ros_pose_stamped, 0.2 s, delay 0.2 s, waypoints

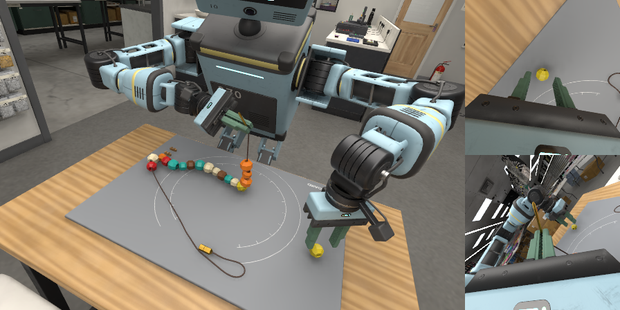R 455 143 201, 28 96 1, 74 -21 -64, 4. L 555 382 51, -1 1 -100, 54 -84 -1, 45. Base. Camera 961 307 475, -78 -29 -56, -42 90 11
right_pose: {position: {x: 0.4553, y: 0.1427, z: 0.2009}, orientation: {x: -0.672, y: -0.204, z: -0.390, w: 0.595}}
right_gripper: {position: 0.0035}
left_pose: {position: {x: 0.5546, y: 0.3821, z: 0.0510}, orientation: {x: -0.959, y: -0.282, z: 0.004, w: 0.006}}
left_gripper: {position: 0.0446}
base: {forward: 0.0000, left: 0.0000, turn_left: 0.000}

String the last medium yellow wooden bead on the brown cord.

right_pose: {position: {x: 0.4547, y: 0.1423, z: 0.2000}, orientation: {x: -0.670, y: -0.199, z: -0.394, w: 0.597}}
right_gripper: {position: 0.0001}
left_pose: {position: {x: 0.5556, y: 0.3820, z: 0.0332}, orientation: {x: -0.959, y: -0.282, z: 0.003, w: 0.006}}
base: {forward: 0.0001, left: 0.0000, turn_left: 0.000}
